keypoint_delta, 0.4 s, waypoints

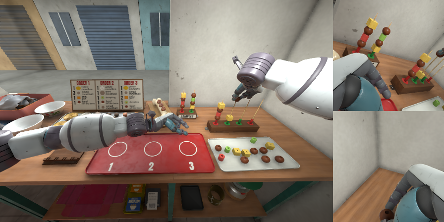R 390 276 540, -9 87 49, 98 0 19, 8, tips 22 39 153, 23 78 154, 9 56 78. L 96 403 430, 87 44 -22, -23 -3 -97, 16, tips 21 -32 153, 23 -83 155, 8 -54 92. Base. Head 10 34. Camera 510, 0 56 83, 100 0 0

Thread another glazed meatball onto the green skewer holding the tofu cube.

R500533501508500501492500497t500508498i501492498m500500500 L501500501498501496500501504t500500500i500501500m500500500 B499501500
